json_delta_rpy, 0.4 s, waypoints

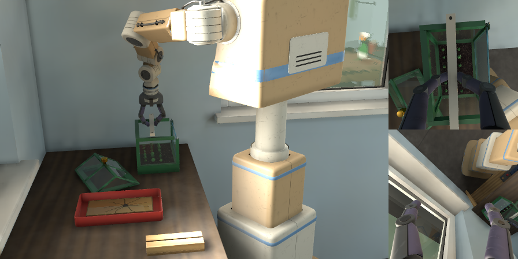R 279 -375 1222, 0 0 -100, -11 99 0, 126, tips 0 -74 146, 0 74 147. L 509 103 917, 24 -17 -95, -59 -81 0, 11, tips 0 13 145, 0 -15 146. Base. Camera -846 1102 1490, 70 -63 -34, -67 -74 -1

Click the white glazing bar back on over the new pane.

{"right": {"position": {"x": -0.3, "y": 0.1, "z": 0.1}}, "left": {"position": {"x": -33.3, "y": -48.4, "z": 11.9}, "rotation": {"roll": 0.0, "pitch": 0.0, "yaw": 0.9}, "grip": 0.00, "thumb": {"thumb_x": 0.0, "thumb_y": -23.5, "thumb_z": -13.4}, "index": {"index_x": 0.0, "index_y": 38.0, "index_z": -23.0}}}
